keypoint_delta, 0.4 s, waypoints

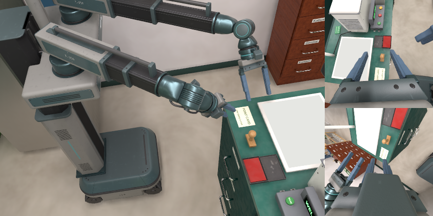R 141 819 615, 53 78 33, -78 60 -17, 23. L 257 820 684, 19 79 -59, -96 3 -28, 67. Camera 1373, -9 78 62, 99 11 0

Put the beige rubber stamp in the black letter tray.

R499497506508494494508496500 L498497472516493493501500504
